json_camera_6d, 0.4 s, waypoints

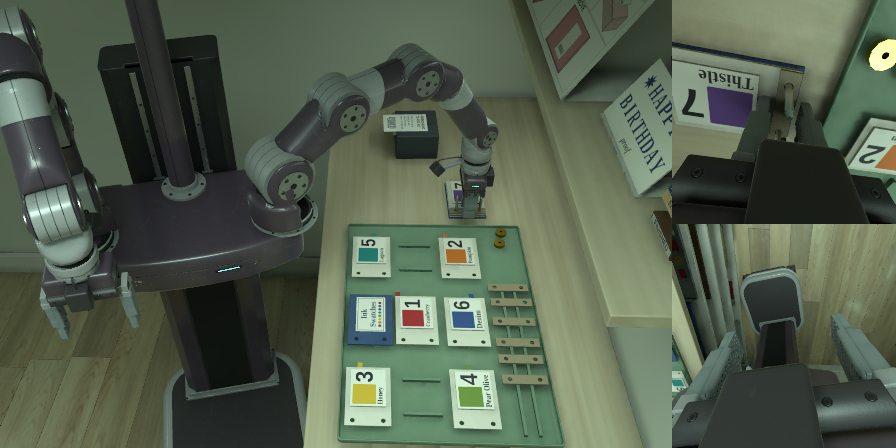R -361 149 1042, 3 73 69, -98 14 -12, 94. L 315 -39 1628, 2 73 69, -4 69 -73, 29. Base. Camera 1122, -3 -73 -69
{"right": {"position": [-0.361, 0.149, 1.042], "rotation": [0.184, 0.671, -0.718, -0.983, 0.145, -0.116], "gripper": 0.094}, "left": {"position": [0.315, -0.039, 1.628], "rotation": [0.999, 0.013, -0.044, -0.041, 0.687, -0.725], "gripper": 0.029}, "base": [0.000, 0.000, 0.000]}

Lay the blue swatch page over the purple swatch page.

{"right": {"position": [-0.360, 0.149, 1.042], "rotation": [0.184, 0.672, -0.717, -0.983, 0.144, -0.116], "gripper": 0.094}, "left": {"position": [0.315, -0.043, 1.624], "rotation": [0.999, 0.012, -0.045, -0.041, 0.687, -0.725], "gripper": 0.034}, "base": [0.000, 0.000, 0.000]}
